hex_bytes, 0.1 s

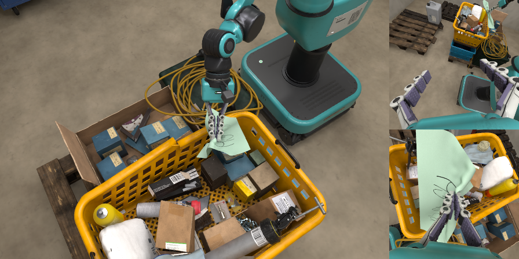R 38 815 420, -2 82 -57, -100 -5 -4, 2. L 868 616 698, -59 66 -47, -78 -32 53, 116. Camera 1206, -2 88 47, 100 3 0

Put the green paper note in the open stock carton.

7BF9217BB77684D892F6A800800800800800800000
